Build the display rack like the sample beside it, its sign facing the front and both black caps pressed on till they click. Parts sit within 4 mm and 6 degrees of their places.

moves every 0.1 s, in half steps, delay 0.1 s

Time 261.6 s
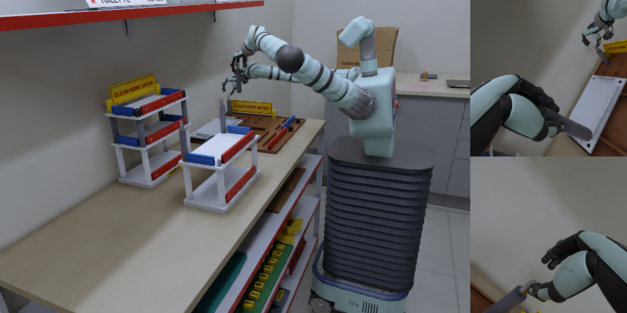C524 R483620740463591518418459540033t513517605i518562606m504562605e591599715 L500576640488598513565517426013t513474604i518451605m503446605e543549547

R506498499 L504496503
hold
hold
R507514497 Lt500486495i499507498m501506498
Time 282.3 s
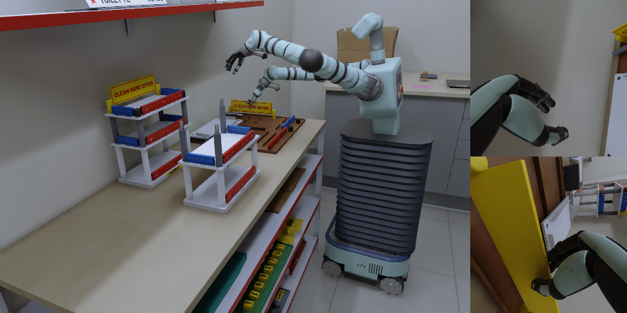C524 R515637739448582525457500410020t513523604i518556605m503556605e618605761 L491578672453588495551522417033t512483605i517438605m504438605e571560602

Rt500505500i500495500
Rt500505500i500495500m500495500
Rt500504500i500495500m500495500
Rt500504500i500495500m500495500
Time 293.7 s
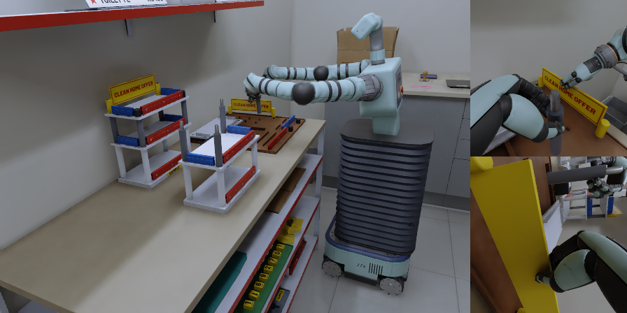C524 R515636740444582516461491409000t513534604i518544605m504545605e619605763 L521617694552566554572500431016t513476604i517447605m503447605e564591598

R506504499
R506504499
R505504502
R505502502
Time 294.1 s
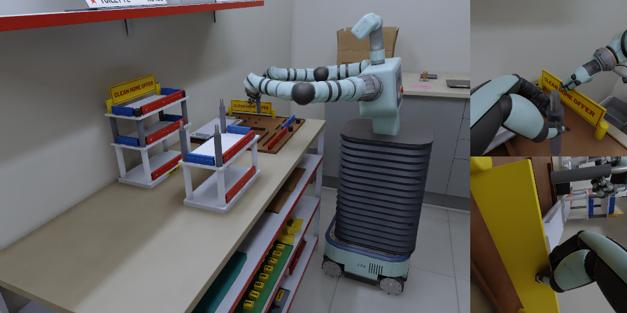C524 R515637740444581516461491408000t513534604i518544605m504545605e619606763 L521617694552566554572500431016t513476604i517447605m503447605e564591598

R504500500
R504500500
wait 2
R504496500
hold
Rm501483489 Lt500487496
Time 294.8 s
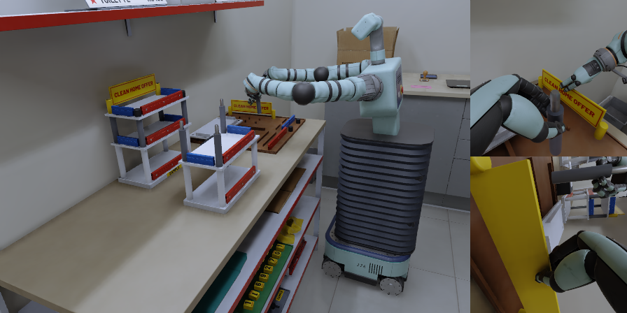C524 R515638740444581516461491409000t513534604i518544605m504545605e619607763 L521617694552566554572500431016t513476604i517447605m503447605e564591598

hold
hold
hold
hold
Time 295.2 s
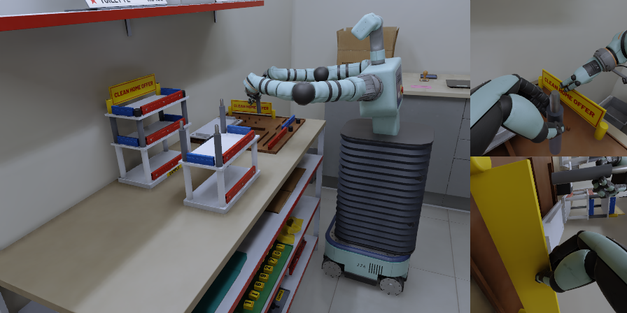C524 R515638740444581516461491408000t513534604i518544605m503545605e619607763 L521617694552566554572500431016t512476604i517447605m503447605e564591598

hold
Rt505532481i498476486m501487492
R504498500t501512496i499491497m500495498
Rt500499500i500501500m500501500
R505500502t500499500i500501500m500501500
R504500503t500499499i500502499m500502499
Rt500498499i500502499m500502499
Rt500495500i500506500m500506500
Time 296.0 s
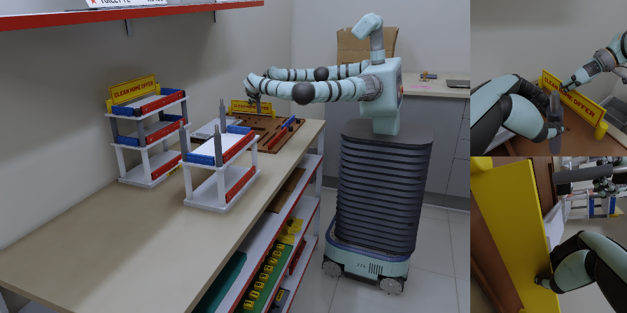C524 R515638740444581516461491408003t512531604i518546606m503547605e619607763 L521617694552566554572500431016t512476604i517447605m503447605e564591598

Rt500488501i500512500m500511501
Rt500491501i500510501m500509501
Ri500506500
Lt502487496
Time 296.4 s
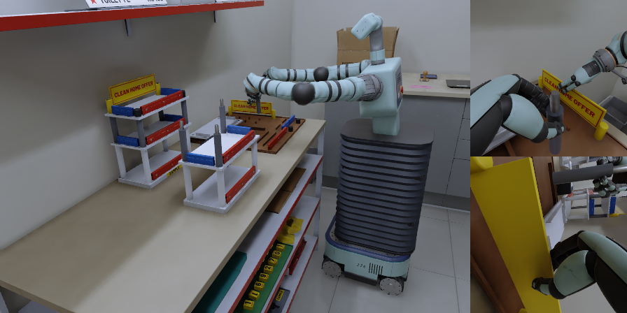C524 R515638740444581516461491409021t512523605i518556605m503556605e619607763 L521617694552566554572500431016t512476604i517447605m503447605e564591598

hold
hold
hold
R506490499 L504494500
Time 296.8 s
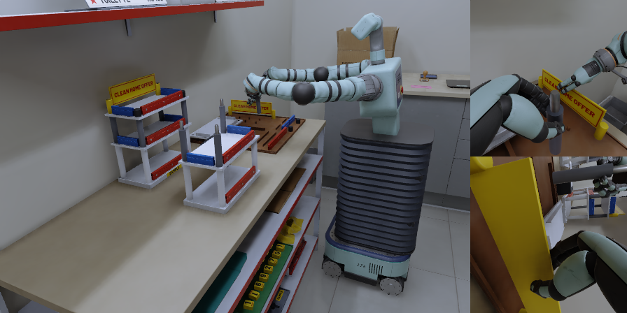C524 R515638740444581516461491409024t512521605i518558605m503558605e619607763 L521617694552566554572500431016t512476604i517447605m503447605e564591598

R507472501 L506484499499498503500
R511458508 L510470497499494503500
R533458536497504495500 L515450494497490504500
R559468566495508487500 L519434492496488505500
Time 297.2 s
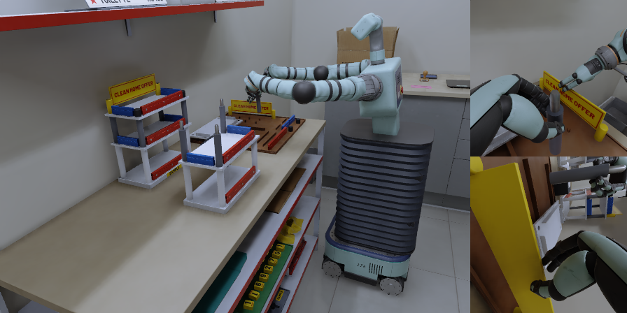C524 R515633740444581516461491409025t512521605i518558605m503558605e619605764 L522614693550567555574501432016t512476604i517447605m503447605e564589597

R572476582491510484500 L521424493496486505500
R572480586490510482500 L523420492495486503500
R572480586490508482500 L522420490496486502500
R571482584490508482500e546484555 L519422490497484504500
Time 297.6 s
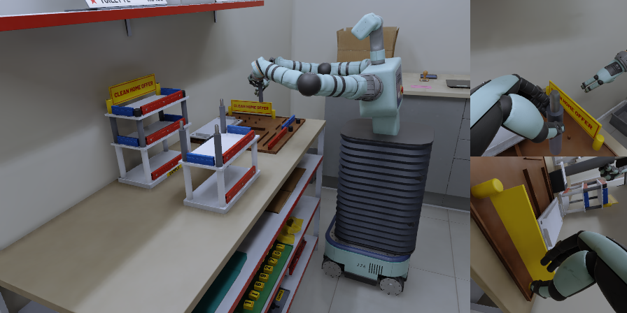C524 R529628757455588516453491412025t512521605i518558605m503558605e629604780 L525599692542571557580501440016t512476604i517447605m503447605e568580593

R570482583492510481500 L519426490496486505500
R566482580493510483500 L519432492496488505500
R552486563493506488500 L513450495497492504500
R536490542494504489500 L510468497499494503500
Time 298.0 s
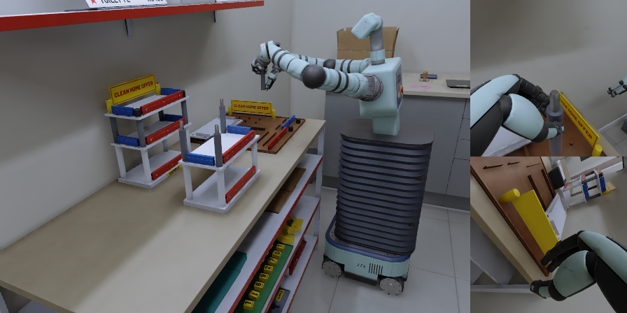C524 R544625775467593513446493416025t512521605i518558605m503558605e640601792 L529583689533573559586502450016t512476604i517447605m503447605e572573590

R518494520 L505484497
R507494505
hold
hold
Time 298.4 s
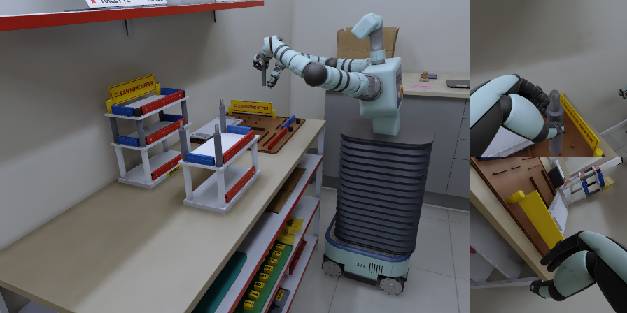C524 R548624780471595511444493417025t512521605i518558605m503558605e643600794 L529580689531574560588502452016t512476604i517447605m503447605e573571590

hold
hold
R500498500 L503496501
R500500500
hold
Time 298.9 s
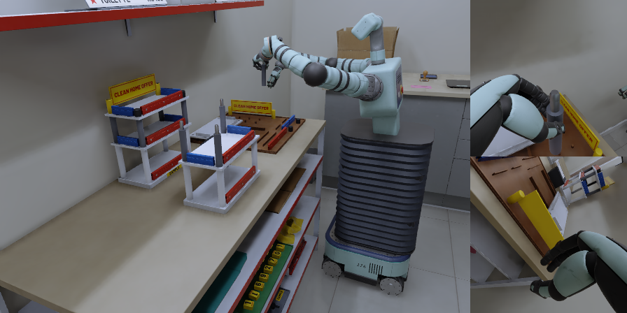C524 R548624780471595511445493417025t512521605i518558605m503558605e642600794 L529580689531574560588502452016t512476604i517447605m503447605e573571590

Lt503487496
hold
hold
B500502501
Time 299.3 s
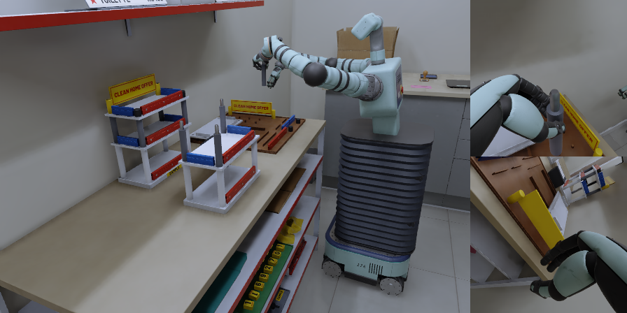C524 R548624780471595511444493417025t512521605i518558605m503558605e642600794 L529580689531574560588502452016t513475604i517447605m503447605e573571590

B499509505
R501496497 B498520510
B496530514
B495539519
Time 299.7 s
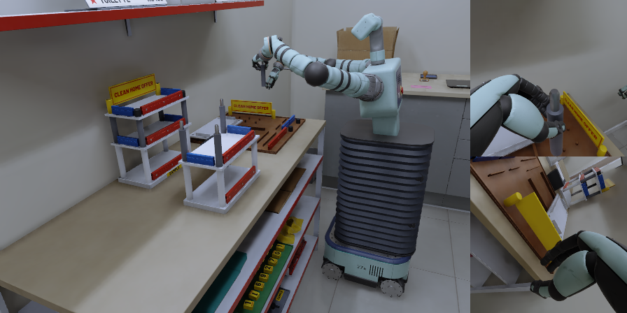C524 R544624774471595510446492416025t512521605i518558605m503558605e639600789 L528579682529574560589502454016t513475604i517447605m503447605e572571584

B494547523
B493554526
B493559529
L504496498 B492563531
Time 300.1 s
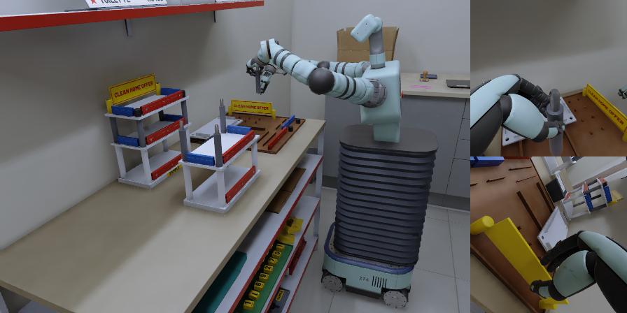C524 R529624741471595508453493412025t512521605i518558605m503558605e624600767 L519580649525574563592502460016t513475604i517447605m503447605e572571558

B491564532
Lt500488496 B491565532
B492564532
B492561530
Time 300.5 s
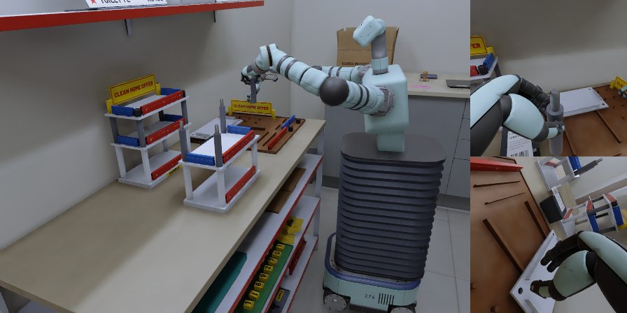C524 R513624699470595505462493408025t512521605i518558605m503558605e605600735 L512580605519574565595503470016t513475604i517447605m503447605e574571521

B492557528
B493551525
B495543521
B496535517
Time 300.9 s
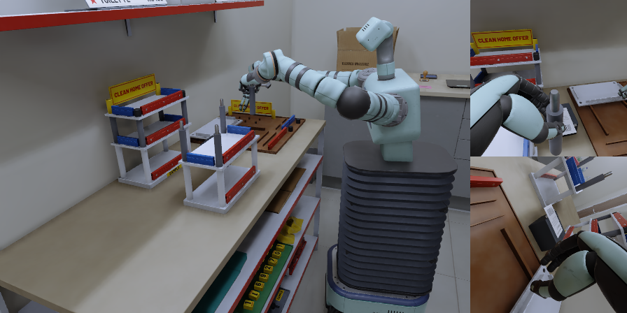C524 R503624661470595503469493405025t512521605i518558605m503558605e591600704 L510580568513574566597503478016t512476604i517447605m503447605e578571489

B497526513
B498515508
hold
hold
